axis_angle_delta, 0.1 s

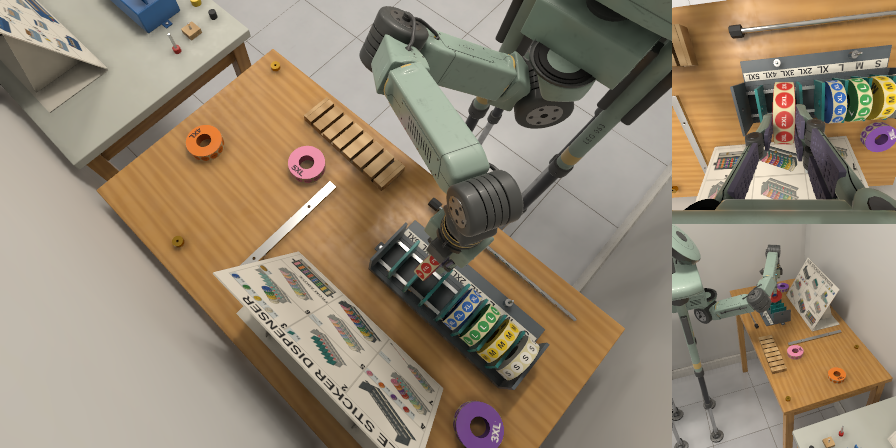R 643 71 188, -1 -1 -100, 10 99 -1, 24. Base. Camera 900 89 904, -22 -26 -94, -70 72 -3

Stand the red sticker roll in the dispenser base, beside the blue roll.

position: 0.9 4.0 -0.1; rotation: 0.12 -0.01 0.99 4.0; gripper: 0.0
base: 0.0 0.0 0.0
